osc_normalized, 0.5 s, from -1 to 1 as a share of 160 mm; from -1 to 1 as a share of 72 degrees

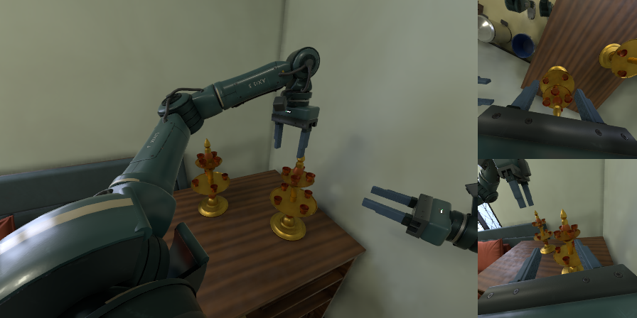R 561 79 343, 3 100 -7, 100 -3 0, 65. L 475 290 434, 0 0 -100, 9 100 0, 70. Base. Head 49 27. Camera 90 68 619, 59 67 -46, 75 -66 0

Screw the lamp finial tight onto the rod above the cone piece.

[0.000, 0.000, 0.000, 0.000, 0.000, 0.000, -0.19, -0.058, -0.007, 0.011, 0.000, 0.000, 0.000, -0.27, 0.000, 0.000, 0.000, 0.000, 0.000]
